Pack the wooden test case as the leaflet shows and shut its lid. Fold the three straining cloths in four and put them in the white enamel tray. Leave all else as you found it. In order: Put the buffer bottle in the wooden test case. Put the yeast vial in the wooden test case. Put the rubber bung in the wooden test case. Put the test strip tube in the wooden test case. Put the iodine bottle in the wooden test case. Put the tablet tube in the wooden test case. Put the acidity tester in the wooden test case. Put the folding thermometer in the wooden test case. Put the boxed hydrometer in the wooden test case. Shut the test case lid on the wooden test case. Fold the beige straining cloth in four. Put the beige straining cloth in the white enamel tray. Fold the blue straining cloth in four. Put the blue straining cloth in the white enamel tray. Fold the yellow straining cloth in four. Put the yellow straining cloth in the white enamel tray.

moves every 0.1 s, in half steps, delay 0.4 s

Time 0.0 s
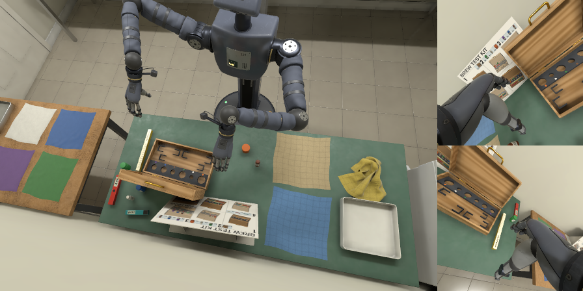C569 R385731394500600500466500406096t515488623i521606624m504606625r487607622l472604602e385671496 L480731324500600500534500594096t515512623i521394624m504394625r487393622l472396602e562716356

hold
L512496503500494500500
L531488508498486500500
L551480512498478500500
L568474517498472500500e541476502
Re500494500 L578470519496468499500e557446504
L580468520497466497500e562426509
L578468519499466498500e560426515
L578468519499466498500e557430520
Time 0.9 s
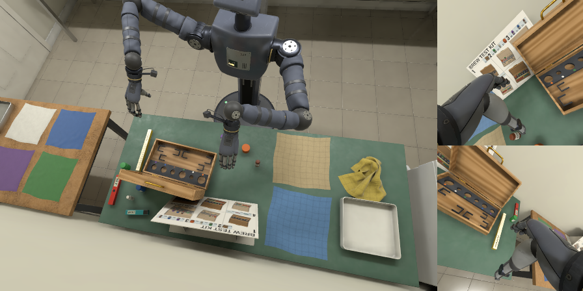C569 R385731394500600500466500406096t515488623i521606624m504606625r487607622l472604602e385671496 L488728326500600499522501598096t515512623i521394624m504394625r487393622l472396602e566716356

L578468519497464497500e556434524
L578470519497464497500e553434529
L578470517499466498500e551434535
L578468517498466500500e550436541
L578468519496466499500e547440544
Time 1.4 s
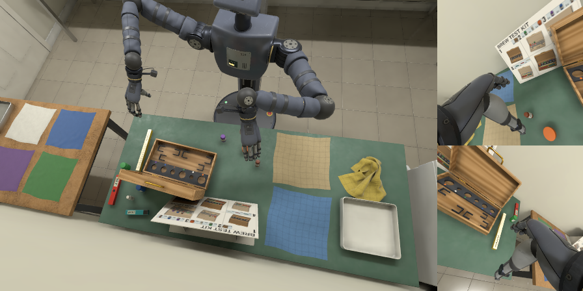C569 R385731394500600500466500406096t515488623i521606624m504606625r487607622l472604602e385671496 L510719331503600496489504599096t515512623i521394624m504394625r487393622l472396602e582698359

L578470519497466497500e542446545
L576470519499466498500e540450547
L576468519499466498500e539450553
L578468519497466497500e537450559
L578470519497466497500e534450562
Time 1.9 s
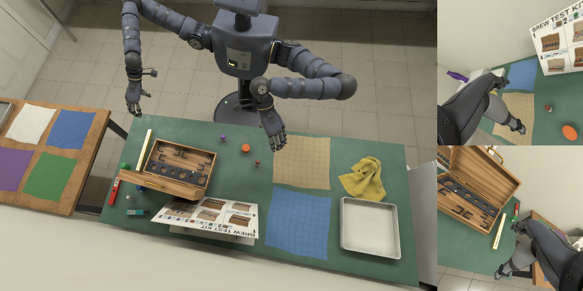C569 R385731394500600500466500406096t515488623i521606624m504606625r487607622l472604602e385671496 L532711336505600493457508590096t515512623i521394624m504394625r487393622l472396602e597681370

L578470519497466497500e530452563
L578468517497466497500e526456564
L572470516498468500500e520464561
L562474515498472500500e515470555
L551480512497476497500e508474543
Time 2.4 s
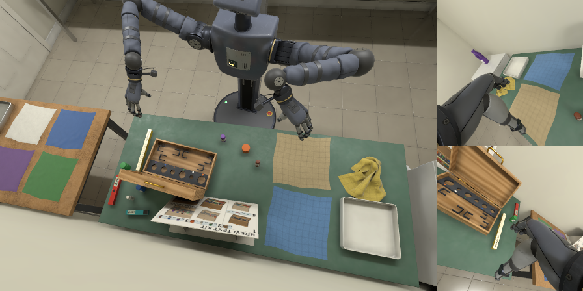C569 R385731394500600500466500406096t515488623i521606624m504606625r487607622l472604602e385671496 L554703341509599493430511571096t515512623i521394624m504394625r487393622l472396602e608667385

L539484510499482498500e505480532
L524490504500490498500e502488519
hold
L500500500
hold
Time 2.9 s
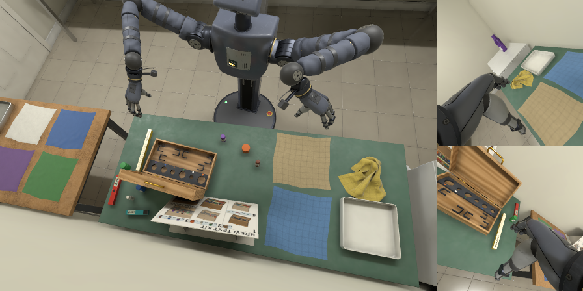C569 R385731394500600500466500406096t515488623i521606624m504606625r487607622l472604602e385671496 L572696346511599493414513549096t515512623i521394624m504394625r487393622l472396602e614658401

hold
R500494500 L500494500
R500482500e500484500 L500482500e500482500
R500466500e500468500 L500466500e500464500
R502454500e500458502 L502454500e500456502
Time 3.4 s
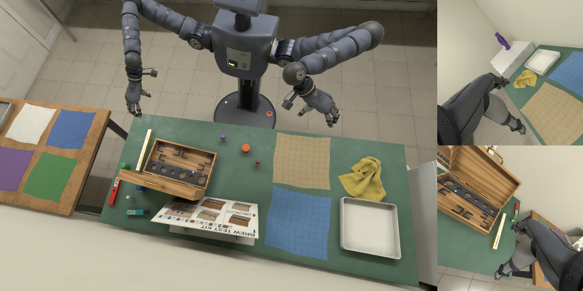C569 R385731394500600500466500406096t515488623i521606624m504606625r487607622l472604602e385671496 L574695346512599494413514547096t515512623i521394624m504394625r487393622l472396602e614657403

R501450502e501458502 L502450500e500456502
R500450500e502458500 L500452500e498458500
R500458500e500460500 L500458500e500460500
R500464500e500460500 L500462500e500460500
R500466500e500460500 L500466500e500462498
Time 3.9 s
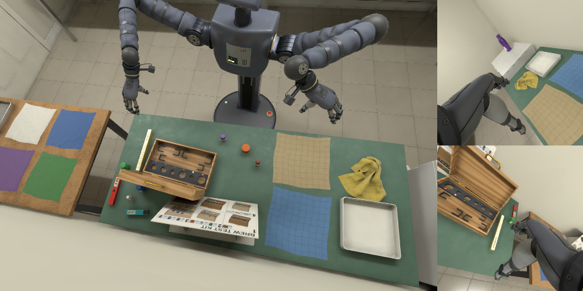C569 R385722394500600500466500406096t515488623i521606624m504606625r487607622l472604602e385665496 L574687346512599494413514547096t515512623i521394624m504394625r487393622l472396602e614650403

R500476500e499464498 L500476500e503466497
L500490500
R500500500
hold
hold
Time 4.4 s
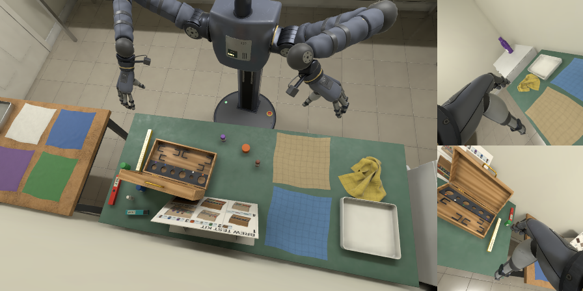C569 R385711394500600500466500406096t515488623i521606624m504606625r487607622l472604602e385653496 L574675346512599494413514547096t515512623i521394624m504394625r487393622l472396602e614639403

hold
B500500499
B500500494
B500500486
B500500477
R498500501 B500500469
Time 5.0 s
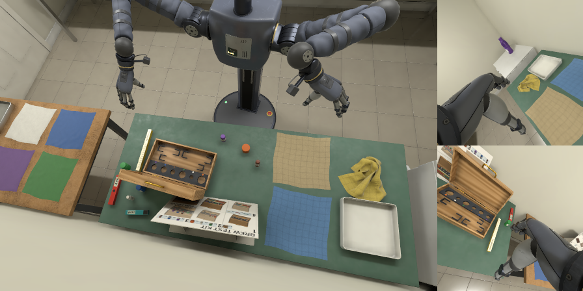C569 R385711394500600500466500406096t515488623i521606624m504606625r487607622l472604602e385651496 L574675346512599494413514547096t515512623i521394624m504394625r487393622l472396602e614637403

B500500461
R500500502 L498500501 B500500454
R500500502 B500500447
L498498500 B500500441
R500500502 L498498500 B500500435
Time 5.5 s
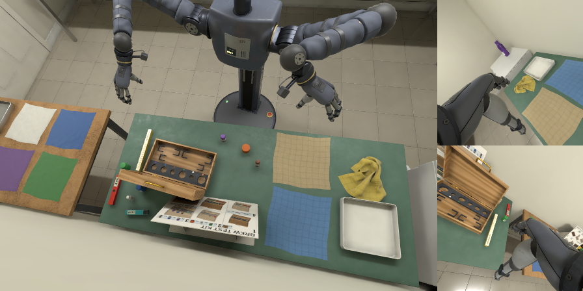C569 R380711402500600500460500408096t515488623i521606624m504606625r487607622l472604602e387651504 L565675342512599493416514553096t515512623i521394624m504394625r487393622l472396602e609637397

B500500431
R500500502 B500500427
B500500424
B500500421
B500500420
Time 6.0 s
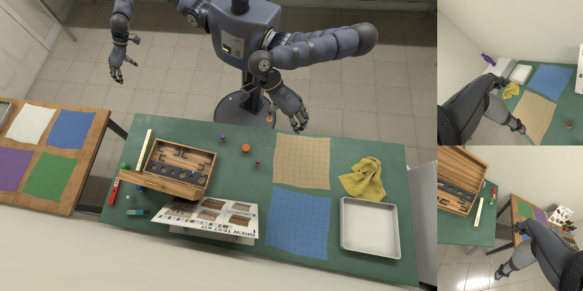C569 R368711432500600500441500419096t515488623i521606624m504606625r487607622l472604602e396651531 L536675334510599491429514569096t515512623i521394624m504394625r487393622l472396602e590636379

L500500502 B500500419
R501498502 B500500419
B500500421
B500500424
R500500498 B500500427
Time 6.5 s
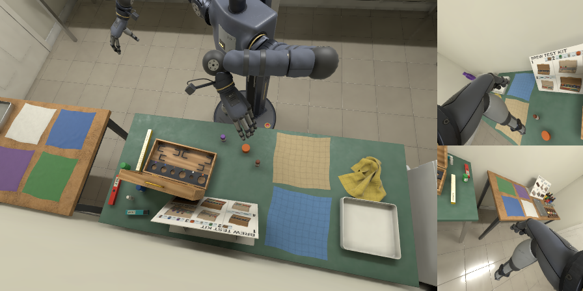C569 R362711477500600500420500440096t515488623i521606624m504606625r487607622l472604602e418652563 L494675334507599488452514587096t515512623i521394624m504394625r487393622l472396602e559636361

B500500431
B500500436
B500500441
B500500447
L502500499 B500500455
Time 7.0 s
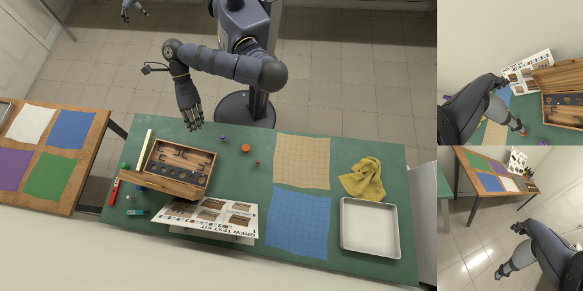C569 R370711523500600500406500466096t515488623i521606624m504606625r487607622l472604602e449652588 L453675347503599487480514597096t515512623i521394624m504394625r487393622l472396602e523636353

B500500462
L501500496 B500500470
R499500498 B500500478
R499500498 B500500487
R499498496 L502500499
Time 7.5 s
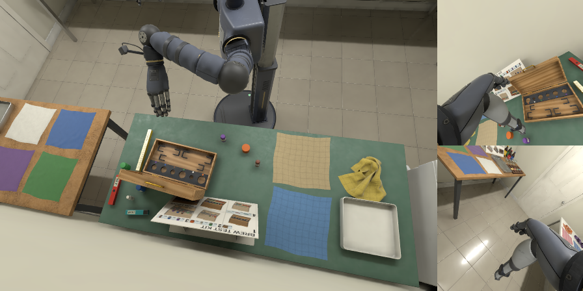C569 R384711553500600500401500488096t515488623i521606624m504606625r487607622l472604602e475652600 L427675363500599486502514599096t515512623i521394624m504394625r487393622l472396602e496636353

B506500499
R500500498 B516500500
B528500501
B538500501
B547500501
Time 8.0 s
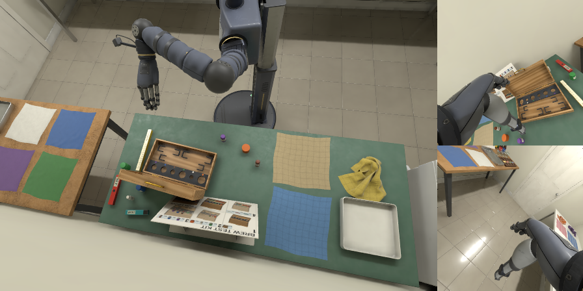C569 R390711562500600500400500495096t515488623i521606624m504606625r487607622l472604602e484651602 L419675370499599486509514599096t515512623i521394624m504394625r487393622l472396602e488637355

B554500500
B559500500
B563500500
B565500501
B564500501
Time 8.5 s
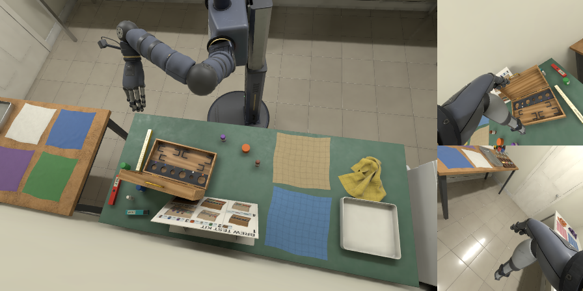C569 R373711561500600500400500495096t515488623i521606624m504606625r487607622l472604602e467651601 L403675369499599486509514599096t515512623i521394624m504394625r487393622l472396602e471637354

B561500500
B557500500
B550500500
B542500500
B532500500
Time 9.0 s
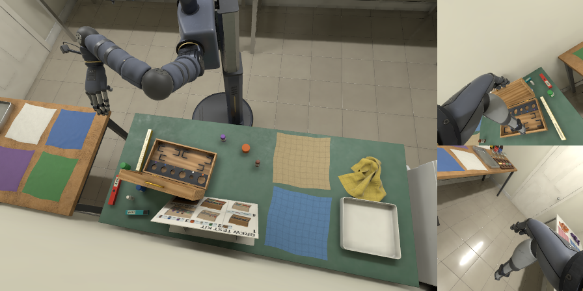C569 R338711559500600500400500495096t515488623i521606624m504606625r487607622l472604602e432651599 L368675367499599486509514599096t515512623i521394624m504394625r487393622l472396602e437637352

B521500501
B510500501
B502500502
B499500506
B500500513
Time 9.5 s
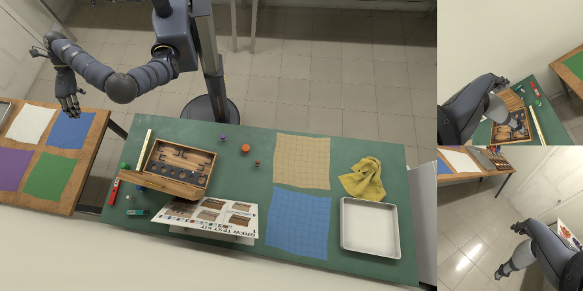C569 R311711558501600500400501495096t515488623i521606624m504606625r487607622l472604602e406651598 L342675365499599486509514599096t515512623i521394624m504394625r487393622l472396602e411637351

R498500500 B500500521
L495502497 B500500527
R499500498 B500500533
B500500538
R502498499 L504500499 B500500543
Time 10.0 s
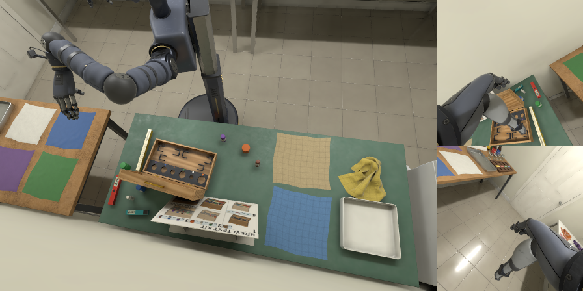C569 R309711555500600500400500493096t515488623i521606624m504606625r487607622l472604602e401651597 L343675363499599486507514599096t515512623i521394624m504394625r487393622l472396602e411637350

B500500549
R499500498 L500500500500498500500 B500500554
R499500498 B500500559
B500500563
L502500499 B500500567
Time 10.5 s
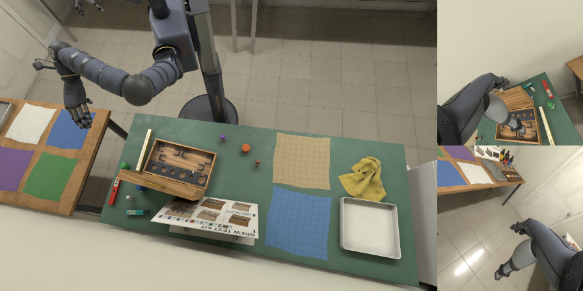C569 R298711537500600500402500479096t515488623i521606624m504606625r487607622l472604602e385651591 L358675352501599486494514599096t515512623i521394624m504394625r487393622l472396602e427637348

B500500570
B500500573
R500500498 B500500576
B500500579
B500500581
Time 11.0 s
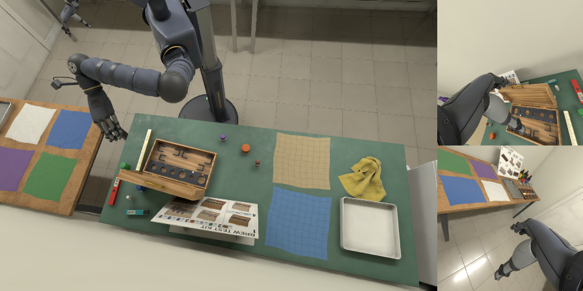C569 R286711503500600500410500457096t515488623i521606624m504606625r487607622l472604602e358651576 L387675337504599487470514594096t515512623i521394624m504394625r487393622l472396602e456637350

B500500582
B500500583
B500500584
B500500583
L502500500 B500500582
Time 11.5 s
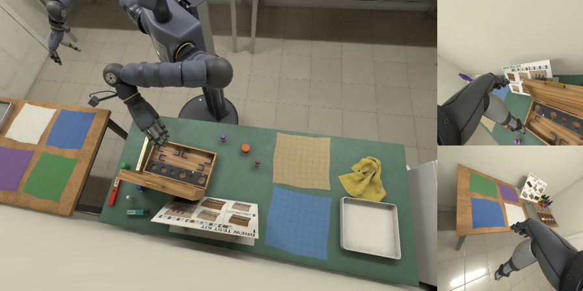C569 R283711458500600500426500433096t515488623i521606624m504606625r487607622l472604602e330651549 L428675329508599489444514582096t515512623i521394624m504394625r487393622l472396602e490637361

B500500582
B500500581
B500500578
B500500575
B500500572
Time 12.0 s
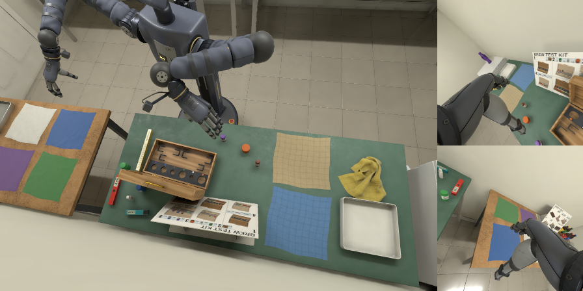C569 R294711410500600500451500413096t515488623i521606624m504606625r487607622l472604602e310651512 L473675334511599492421514560096t515512623i521394624m504394625r487393622l472396602e522637384

B500500568
B500500564
B500500561
R498500501 L498498500 B500500556
B500500551
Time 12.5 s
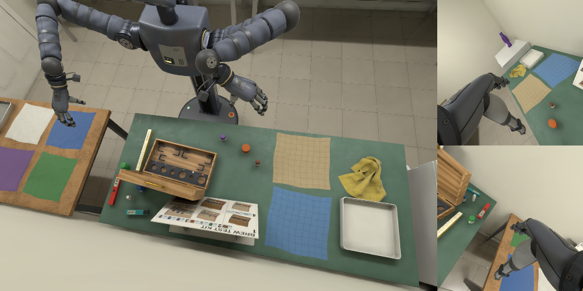C569 R318711372500600500479500402096t515488623i521606624m504606625r487607622l472604602e304651473 L512675352513599496407514534096t515512623i521394624m504394625r487393622l472396602e544637414

B500500546
B500500541
B500500534
L498500500 B500500528
R498500501 B500500522
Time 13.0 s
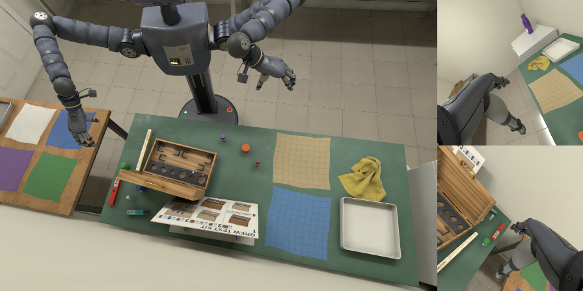C569 R343711348500600500502500400096t515488623i521606624m504606625r487607622l472604602e306651444 L537675372514599499402514512096t515512623i521394624m504394625r487393622l472396602e553637440

B500500517
R498500501 L498500500 B500500510
hold
hold
hold
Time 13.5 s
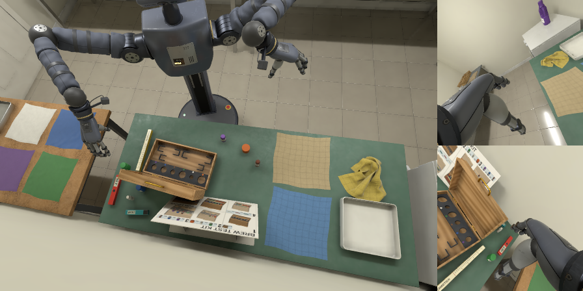C569 R359711338500600500514500401096t515488623i521606624m504606625r487607622l472604602e310651428 L548675386514599500401514499096t515512623i521394624m504394625r487393622l472396602e556637455

R490500498500502498500 L493508494500508500500e507510496 B500500500
R479502493501502496500 L486520488502516500500e515520489
R468502488500504492500 L481530483501524502500e520528484
R460504486500506490500 L477534478501532502500e523532483
R458504486502506492500 L473536475501534502500e523536481
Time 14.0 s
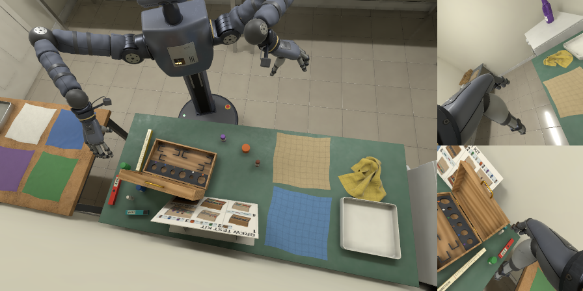C569 R361711336500600500516500401096t515488623i521606624m504606625r487607622l472604602e311651426 L549675388514599501401514497096t515512623i521394624m504394625r487393622l472396602e556637457

R456504485502506492500 L473538475501534502500e519536480
R458502486500506490500 L475538475501534502500e519536482
R458502486500506492500 L475536477501532502500e516534483
R459504484500506492500 L473536477501532502500
R461506482502506490500 L473538477501534502500
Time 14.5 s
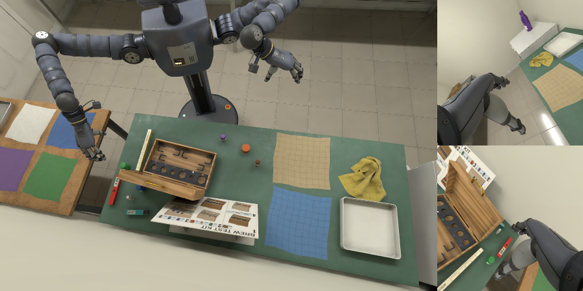C569 R353712333507600501512500401096t515488623i521606624m504606625r487607622l472604602e307658427 L544683382512599499403512522096t515512623i521394624m504394625r487393622l472396602e562644453

R464506479502506490500 L473536475501534502500
R466506477500506492500 L475538475501532502500
R469508476498506491500 L475538475503532503500
R472508472498506489500 L475538475501534502500
R472510471501506488500 L473536475501534502500
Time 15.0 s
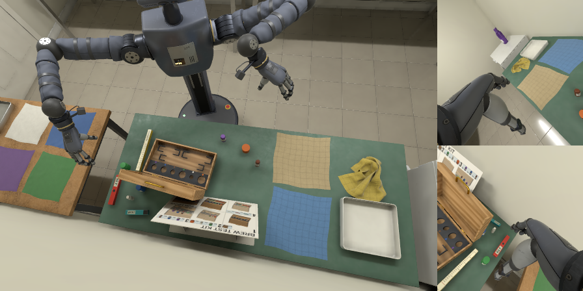C569 R342712329516599501506500400096t515488623i521606624m504606625r487607622l472604602e304667428 L536693376510599497415510552096t515512623i521394624m504394625r487393622l472396602e565652449

R474512471500506490500 L473536477501534502500e509528488
R477512468498506489500 L475538475501534502500
R480512464499506487500 L475538475501532502500
R480514464499506487500 L475536475501532502500
R480514464498506489500 L473536475501534502500
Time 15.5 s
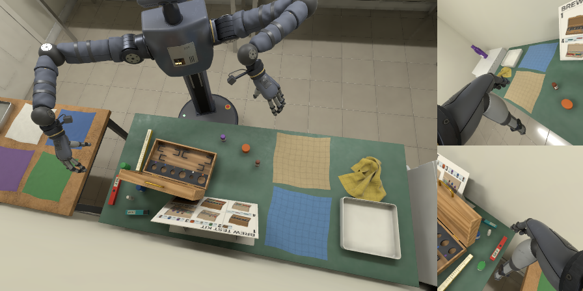C569 R333715322526597500501500400096t515488623i521606624m504606625r487607622l472604602e304670424 L529704369507600497436507576096t515512623i521394624m504394625r487393622l472396602e567657446

R480514462497506489500 L473538477501534502500
R482514463499506487500 L475538475501532502500
R482516463499506487500 L475538475501532502500
R482516463498506489500 L475538475501532504500
R482516465498506489500 L475536475501534504500
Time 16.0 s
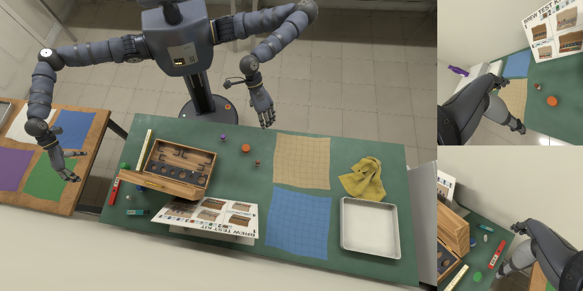C569 R328718312537593498495500400096t515488623i521606624m504606625r487607622l472604602e307669417 L521714362505600498463504593096t515512623i521394624m504394625r487393622l472396602e569663442

R482514465498506489500 L475536475501532502500e493502478
R483512467498506489500 L477532478501528502500
R484510471498504489500 L478528482501526502500
R489510479499504494500 L485522486501520502500
R493506486499502496500 L490516489500514500500
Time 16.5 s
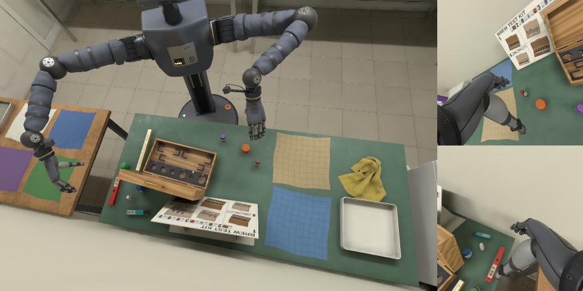C569 R323722302547588495490500401096t515488623i521606624m504606625r487607622l472604602e311671407 L514725355502600498495502600096t515512623i521394624m504394625r487393622l472396602e569667438

R498502493 L495508495500508500500
hold
R500498500500502500500
hold
hold
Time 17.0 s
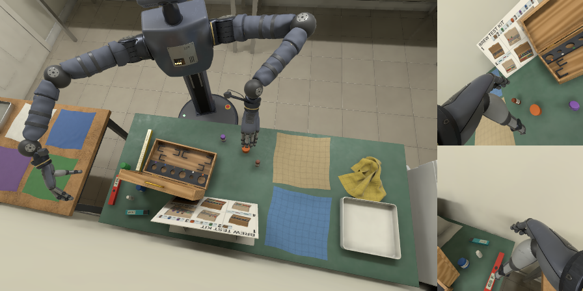C569 R320725294554584492486500401096t515488623i521606624m504606625r487607622l472604602e315674398 L509732350500600500517500599096t515512623i521394624m504394625r487393622l472396602e567667432

hold
Rr500499500
Ri501500500m501500500r500480501l501492504
Ri502500500m502500500r501448487l503463506
Ri502500500r502438457l507439486
R500500500r502460448l506448460
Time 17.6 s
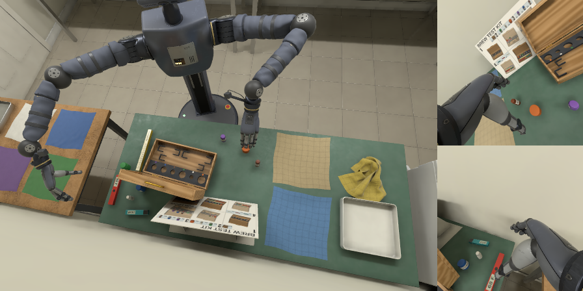C569 R320725294554584492486500401096t515488623i521606624m504606625r487607622l472604602e315674398 L509732350500600500518500598096t515512623i521394624m504394625r487393622l472396602e567667432

Rr502488463l504475456
Rr501499488l500497472
Rr500500498l500500492
Rr500500498l501500498
R500500502r500500498l501500498
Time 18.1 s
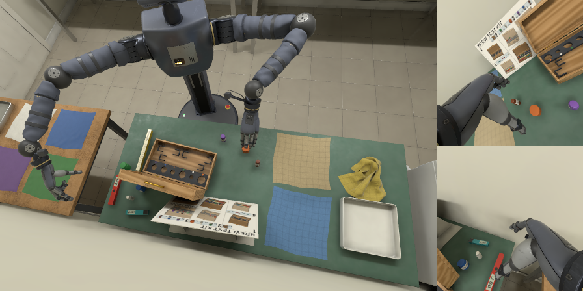C569 R320725294554584492486500401096t515488623i523606624m506606625r490540575l479538578e315674398 L509732350500600500518500598096t515512623i521394624m504394625r487393622l472396602e567667432

R497500505501498502500r500500498l500501498
R493500511503498505500r500500498
R492498517502500507500
R490500524504498509500
R489502528506498510500
R486506534507498512500
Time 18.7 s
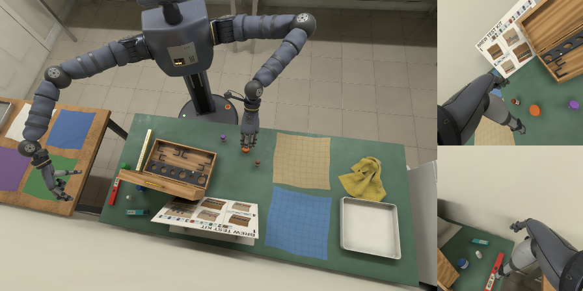C569 R320725295553584493486500401096t515488623i523606624m506606625r490540568l479539560e315674398 L509732350500600500518500598096t515512623i521394624m504394625r487393622l472396602e567667432

R485506537507496514500e489484528
R485510544507496514500e487484530
R486514548507496514500
R488516549509496515500
R492520550509494515500
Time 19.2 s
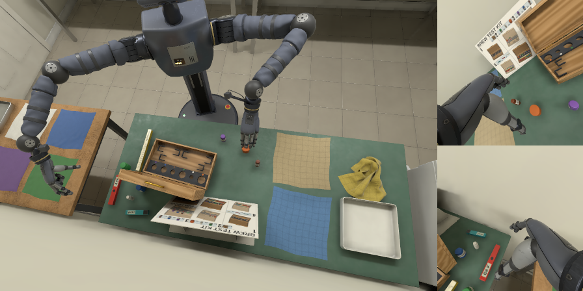C569 R316726301546589497487503401096t515488623i523606624m506606625r490540566l479539560e312672404 L509732350500600500518500598096t515512623i521394624m504394625r487393622l472396602e567667432

R498524549506494516500e484500539
R503528548506492516500e485506537
R510528544505490514500e486514534
R519530540503490513500e486518532
R526530535503488513500e489518530
